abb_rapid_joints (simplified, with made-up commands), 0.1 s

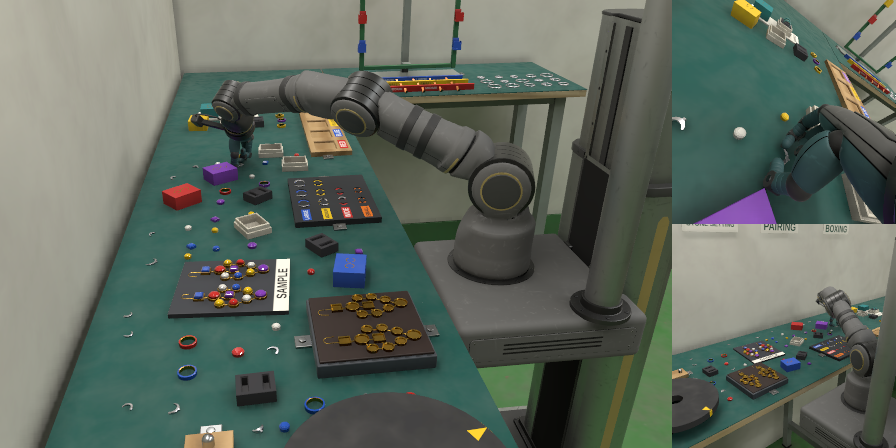R joints 20 60 -34 50 -6 57 84, 504 -427 -1, 16 -7 -98, -38 -92 0, 8, tips 15 24 91, 15 53 92, 6 37 57. Torso joints 395. Base. Camera 447 901 504, -11 -89 -45, -99 12 0
MoveAbsJ [20.2,59.5,-33.8,50.5,-6.4,57.3,84.2], v10, fine, tool0;
g_MoveTo 8.0;
Set_thumb [14.6,24.0,90.6];
Set_index [14.7,52.5,91.8];
Set_middle [5.5,36.6,57.1];
Set_torso [395.4];
Set_base [0.0,0.0,0.0];

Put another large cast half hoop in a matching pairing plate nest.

MoveAbsJ [19.3,55.2,-33.5,55.0,-7.1,54.9,80.7], v200, fine, tool0;
g_MoveTo 4.3;
Set_thumb [14.4,26.9,89.4];
Set_index [14.8,49.6,90.4];
Set_middle [5.5,36.6,57.0];
